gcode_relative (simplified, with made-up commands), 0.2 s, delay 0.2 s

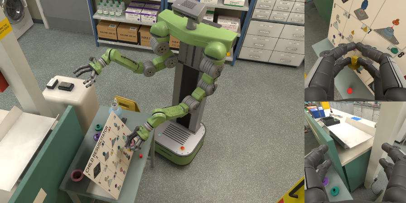R 587 -445 361, 93 -24 -28, -25 -97 0, 108, tips 18 -62 146, 18 62 147, -18 62 147, -18 -62 147. L 711 25 168, 81 -27 -52, -32 -95 -1, 0, tips 19 7 146, 18 -6 146, -18 -15 146, -18 11 146. Base. Camera 1248 571 1392, -55 -39 -74, -58 81 0

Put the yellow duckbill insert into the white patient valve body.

T1 G91 G1 X0.0 Y0.0 Z0.0 A0.0 B0.0 C0.0 S108.4
T2 G91 G1 X-27.1 Y-32.3 Z21.1 A0.3 B0.0 C-6.1 S0.0
